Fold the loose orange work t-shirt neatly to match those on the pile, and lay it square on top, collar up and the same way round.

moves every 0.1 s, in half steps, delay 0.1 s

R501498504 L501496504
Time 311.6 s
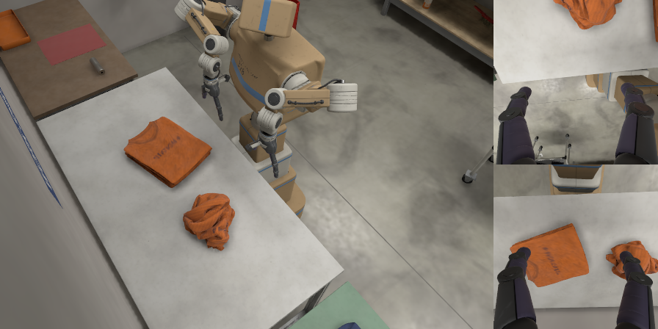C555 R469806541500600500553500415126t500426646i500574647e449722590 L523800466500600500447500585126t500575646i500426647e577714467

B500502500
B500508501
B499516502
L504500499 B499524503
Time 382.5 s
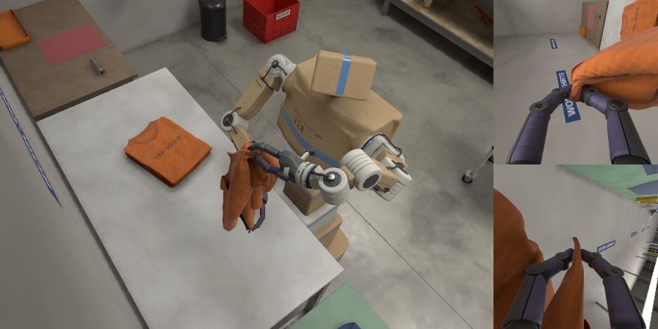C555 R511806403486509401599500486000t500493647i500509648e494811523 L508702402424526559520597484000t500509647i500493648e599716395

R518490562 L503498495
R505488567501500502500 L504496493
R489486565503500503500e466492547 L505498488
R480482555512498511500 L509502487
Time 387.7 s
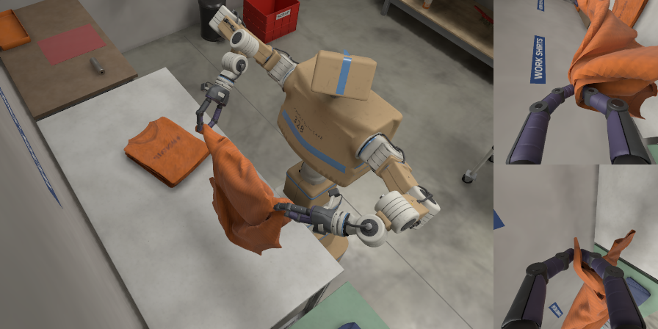C555 R467748462455557431557577527000t500493647i500509648e484716561 L526725373416534541541591509000t500509647i500493648e619729380

R496500514
R496500514 L502496506500498500500
R496500514
R496500514
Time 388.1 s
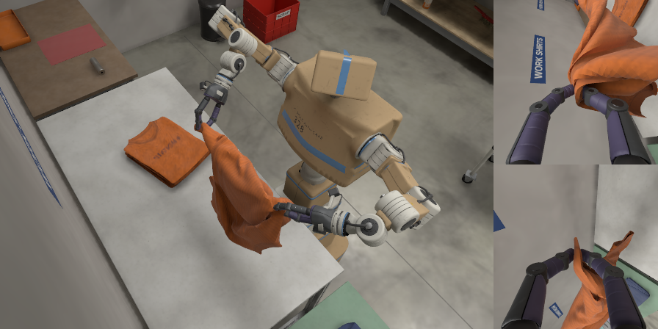C555 R466748464455557431558577527000t500493647i500509648e484717563 L526724373415534541541591509000t500509647i500493648e620729380

R493500512
R493500512
R496500514
R496500514
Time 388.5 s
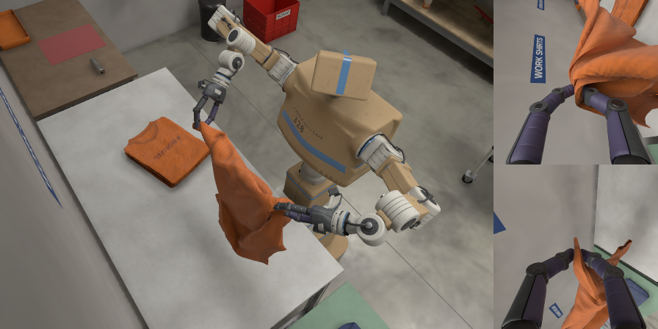C555 R465749466455557431558577527000t500493647i500509648e483718565 L526724373415534541541591509000t500509647i500493648e620729380

R496500514
R496500514
R496500514
R493500512
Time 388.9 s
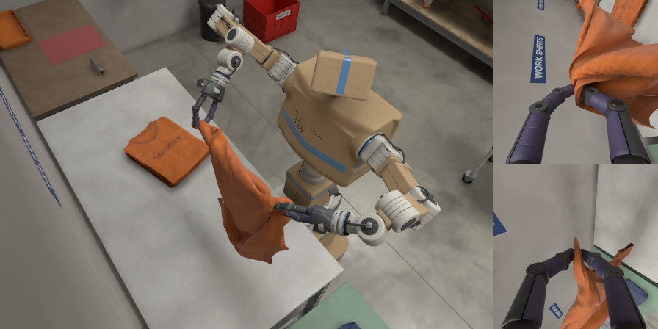C555 R463749468455557431558577527000t500493647i500509648e482720567 L526724373415534541541591509000t500509647i500493648e620729380

R493500512
R496500514
R496500514
R496500514
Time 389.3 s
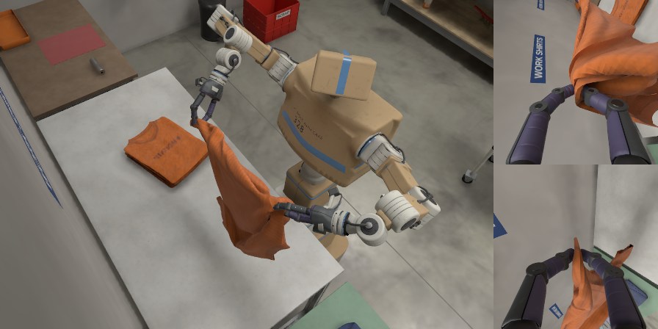C555 R462750470455557431558577527000t500493647i500509648e482721569 L526724373415534541541591509000t500509647i500493648e620729380

R496500514
R496500514
R495500512
R495500512
